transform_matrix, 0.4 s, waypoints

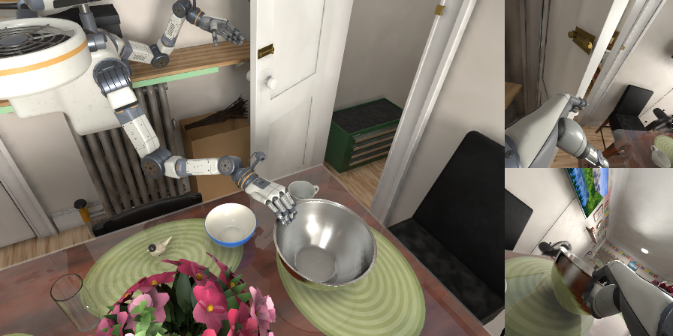R 390 -673 106, 25 -59 -77, 30 -70 64, 0, tips 17 44 120, 21 58 124, 5 57 124, -12 59 122, -27 74 109. L 511 27 349, 12 -83 -54, -98 -17 4, 96, tips 15 12 123, 21 -106 124, 4 -106 125, -13 -107 122, -28 -104 102. Camera 34 -1181 807, 33 69 -65, 90 -43 0
right matrix: 0.920 0.302 0.249 0.390 0.391 -0.705 -0.592 -0.673 -0.003 0.642 -0.767 0.106; gripper: 0.000; thumb: 0.017 0.044 0.120; index: 0.021 0.058 0.124; middle: 0.005 0.057 0.124; ring: -0.012 0.059 0.122; little: -0.027 0.074 0.109
left matrix: 0.127 -0.985 0.120 0.511 -0.530 -0.169 -0.831 0.027 0.839 0.042 -0.543 0.349; gripper: 0.096; thumb: 0.015 0.012 0.123; index: 0.021 -0.106 0.124; middle: 0.004 -0.106 0.125; ring: -0.013 -0.107 0.122; little: -0.028 -0.104 0.102

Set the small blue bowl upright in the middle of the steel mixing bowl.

right matrix: 0.920 0.300 0.252 0.385 0.391 -0.698 -0.600 -0.664 -0.004 0.650 -0.760 0.106; thumb: 0.021 0.075 0.100; index: 0.020 0.041 0.117; middle: 0.005 0.050 0.120; ring: -0.012 0.054 0.120; little: -0.028 0.073 0.109
left matrix: 0.126 -0.985 0.120 0.511 -0.530 -0.169 -0.831 0.027 0.839 0.042 -0.543 0.349
